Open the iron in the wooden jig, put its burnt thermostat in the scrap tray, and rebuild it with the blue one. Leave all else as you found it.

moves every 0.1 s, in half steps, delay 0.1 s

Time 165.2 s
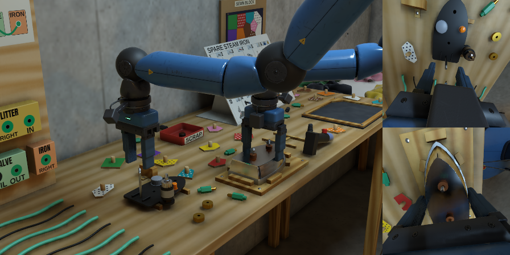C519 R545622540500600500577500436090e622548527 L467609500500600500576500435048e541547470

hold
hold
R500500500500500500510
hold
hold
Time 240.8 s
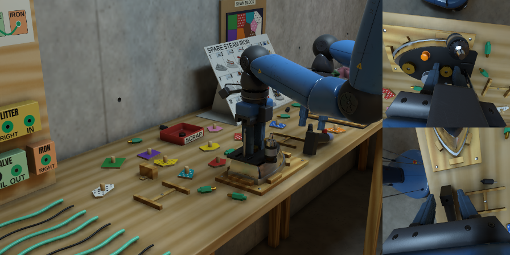C519 R585614571483596480424500565048e657561533 L537615531500600500429500429031e581562465

hold
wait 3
L500500500500456500500
L500500500500412500500
L500500500500398500500
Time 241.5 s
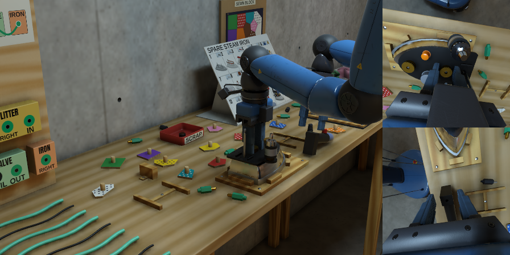C519 R585614571483596480424500565048e657561533 L538615531500600500439500421031e581562465

L500500500500398500500
L500498500500398500500
L500498500500398500500
L500500500500398500500
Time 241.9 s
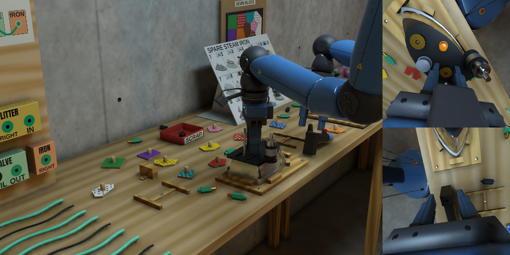C519 R585614571483596480424500565048e657561533 L537615531500600500512500401031e581562465

L500500500500396500500
L500500500500398500500
L500498500499398502500
L501500498498398499500
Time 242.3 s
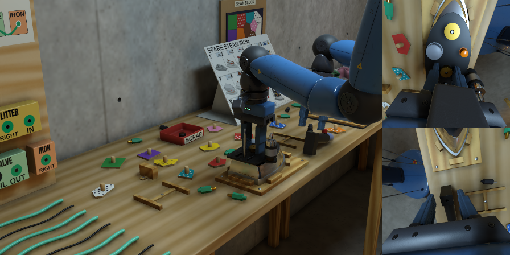C519 R585614571483596480424500565048e657561533 L537615531500600501579500438031e581562465

L500500500500398500500
L500500500500398500500
L500498500500396500500
L500498500500396500500
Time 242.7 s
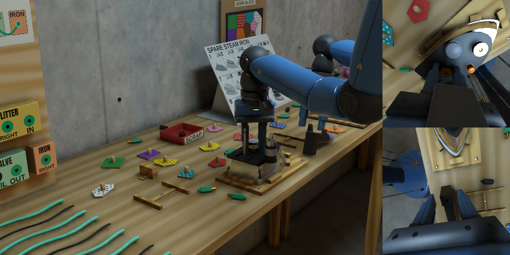C519 R585614571483596480424500565048e657561533 L537615531500600500599500511031e581562465

L500500500500398500500
L500500500500398500500
L501500498498398499500
L500498500500398500500
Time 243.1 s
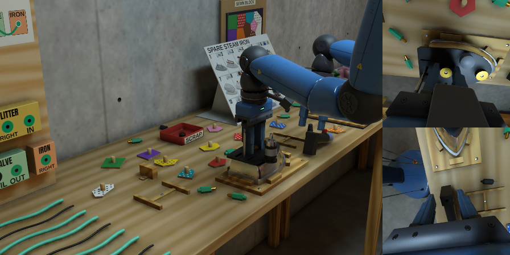C519 R585614571483596480424500565048e657561533 L537615531500600500562500578031e581562465

L500498500499398502500
L500500500499396502500
L502500501500396500500
L502500501500398500500
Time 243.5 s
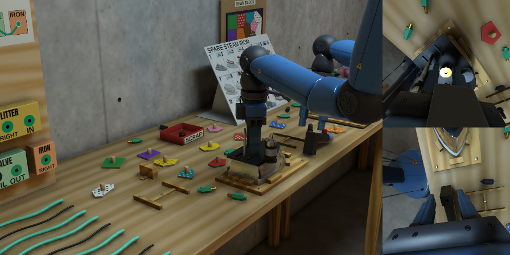C519 R585614571483596480424500565048e657561533 L537615531500600500489500599031e581562465

L500500500500398500500
L501500498500398500500
L501498498500398500500
L500498500500398500500
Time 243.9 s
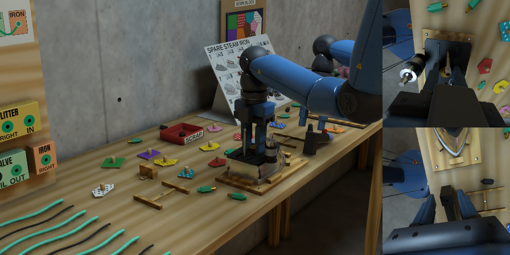C519 R585614571483596480424500565048e657561533 L538615531500600500422500563031e581562465

L500500500499396502486
L500500500499396502500
L500500500500412500500
L500500500500488500500
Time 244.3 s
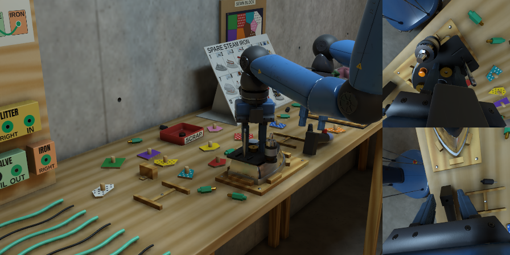C519 R585614571483596480424500565048e657561533 L538615531500600500401500490031e581562465

L500500500500568500500
L500498500500604500500
L500498500500610500500
L500498500501610498492
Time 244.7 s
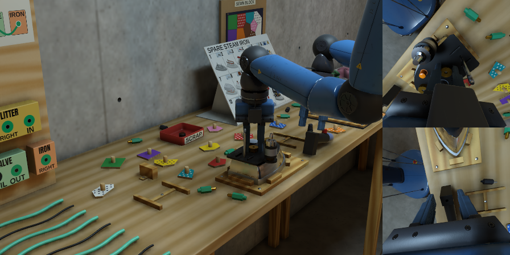C519 R585614571483596480424500565048e657561533 L538615531500600500402500519024e581562465

L500500500501610498500
L500498500501610498500
L500498500500610500500
L500498500500610500500
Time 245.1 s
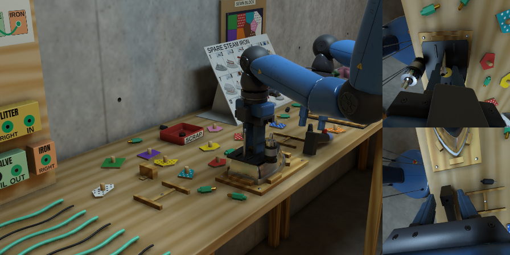C519 R585614571483596480424500565048e657561533 L538615531500600500448500585023e581562465

L500498500500610500500
L500500500501610498500
L500500500501610498500
L499498502500610500500
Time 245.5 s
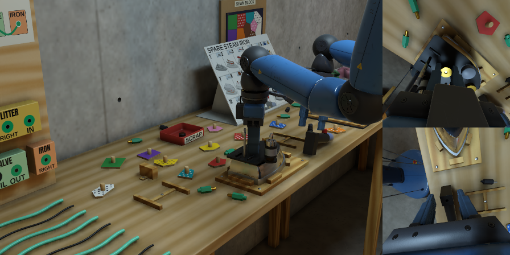C519 R585614571483596480424500565048e657561533 L538615531500600500529500596023e581562465

L499498502500610500500
L499498502500610500500
L499498502500610500500
L499498502501610498500
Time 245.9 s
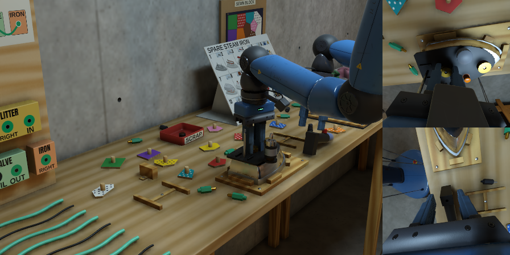C519 R585614571483596480424500565048e657561533 L538615531500600500590500543023e581562465

L499498502501610498500
L500498500503610499500
L500498500503610499500
L500498500500610500500
